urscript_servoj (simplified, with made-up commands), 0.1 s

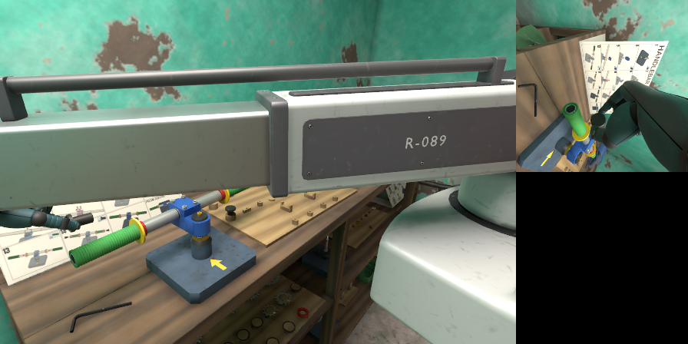R joints -65 87 241 -53 -101 26, 464 525 179, 5 -81 -59, 96 20 -19, 8, tips 15 26 122, 15 65 123, 7 33 70, -8 29 64, -17 31 57. Torso joints 687. Base. Camera -58 510 433, 77 -53 -36, -56 -83 2
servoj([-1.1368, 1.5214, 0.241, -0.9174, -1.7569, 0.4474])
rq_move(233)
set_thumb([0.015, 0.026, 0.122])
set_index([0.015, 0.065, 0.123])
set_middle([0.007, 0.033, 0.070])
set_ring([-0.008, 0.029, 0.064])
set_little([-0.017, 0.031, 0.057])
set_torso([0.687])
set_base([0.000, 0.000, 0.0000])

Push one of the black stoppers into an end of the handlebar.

servoj([-1.1993, 1.4907, 0.258, -1.0116, -1.7283, 0.5355])
rq_move(255)
set_thumb([0.016, 0.039, 0.119])
set_index([0.017, 0.053, 0.120])
set_middle([0.007, 0.032, 0.071])
set_ring([-0.008, 0.029, 0.062])
